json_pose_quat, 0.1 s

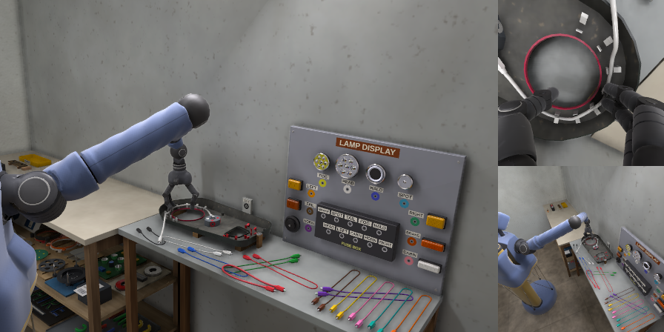R 705 -689 66, 4 -5 -100, 35 94 -3, 79, tips 0 -51 176, 15 50 178, -15 50 179. Base. Camera -1272 -596 832, 94 -19 -28, -19 -98 4
{"arm": {"position": [0.705, -0.689, 0.066], "rotation": [0.023, 0.178, 0.984, -0.021], "gripper": 0.079, "thumb": [0.000, -0.051, 0.176], "index": [0.015, 0.050, 0.178], "middle": [-0.015, 0.050, 0.179]}, "base": [0.000, 0.000, 0.000]}

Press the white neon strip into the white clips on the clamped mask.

{"arm": {"position": [0.703, -0.688, 0.061], "rotation": [0.031, 0.191, 0.981, -0.016], "gripper": 0.078, "index": [0.015, 0.049, 0.178], "middle": [-0.015, 0.049, 0.178]}}
